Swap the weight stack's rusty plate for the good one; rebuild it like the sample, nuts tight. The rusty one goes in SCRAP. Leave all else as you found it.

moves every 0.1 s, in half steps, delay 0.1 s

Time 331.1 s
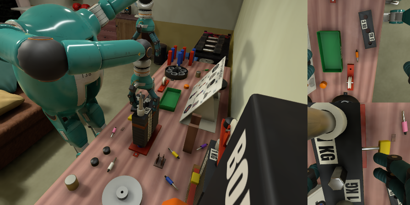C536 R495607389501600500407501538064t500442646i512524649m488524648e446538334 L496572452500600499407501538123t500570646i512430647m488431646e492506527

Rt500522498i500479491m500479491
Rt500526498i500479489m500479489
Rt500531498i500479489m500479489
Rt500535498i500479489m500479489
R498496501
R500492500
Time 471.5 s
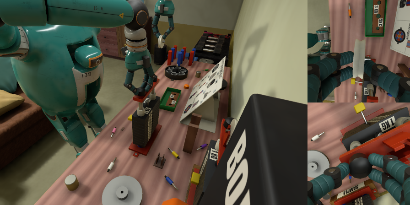C536 R494577372505600508578491561023t500480645i512521647m488520647e429511328 L515554455496600502592504462009t500513645i512487646m488487646e491501523

R501500502506616506500e496474514
R503500501506616506500
R503500501504614507500
R503500501504616507500e501476518
R503500501504616507500
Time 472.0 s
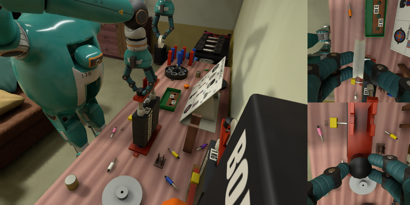C536 R494577373505600506592498460023t500480645i512520647m488520647e429505331 L515554455496600502592504462009t500513645i512487646m488487646e491501523

R503500501503616505500e500474521
R503500498503616505500
R503500498504614507500e503474526
R503500498504614507500
R503500498504616507500
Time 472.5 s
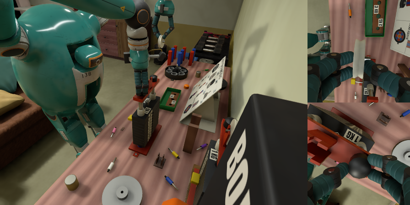C536 R495577373503600504509504400023t500479645i512519647m488519646e429498337 L515554455496600502592504462009t500513645i512487646m488487646e491501523

R501500497504608507500e500480521
R501500497502568503500
hold
R501500497500504500500
hold
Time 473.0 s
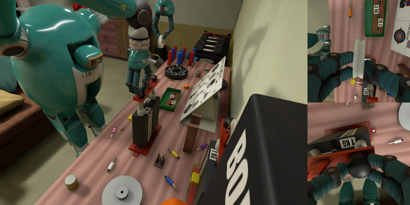C536 R495577373502600505448505415023t500479645i512519646m488519646e430494342 L515554455496600502592504462009t500513645i512487646m488487646e491501523

Rt500512496i500492497m500491497
Rt500504499i500497499m500497499
R501496497499490498500t500499500i500501500m500501500
R501488497498452497500t500498500i500502500m500502500
R500480500497410495500t500497500i500503500m500503500e492510482 Li500512495
R500476500496390493500i500503500m500503500e491512480
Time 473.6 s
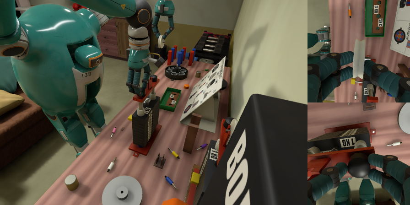C536 R495576373503600505460505408027t500476646i512521647m488520646e429494341 L515554455496600502592504462009t500513645i512487646m488487646e491501523

R498482501496388493500i500503500m500503500e494518476
R498490501496388493500e497520479
R497500499497388495500e499524478
R499496498496388493500m500501500
R499502498496388493500
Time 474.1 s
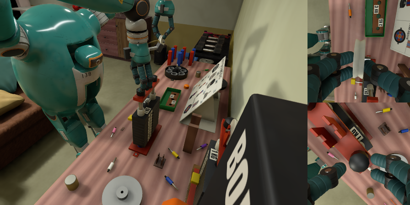C536 R495572373505600505559501419032t500474646i512524647m488524646e428499335 L516554455496600502592504462009t500513645i512487646m488487646e491501523

R500502500496388493500e499522482
R500500500496390493500
R500500500496388493500
R501502497496388493500e501524486
R501500497497388495500
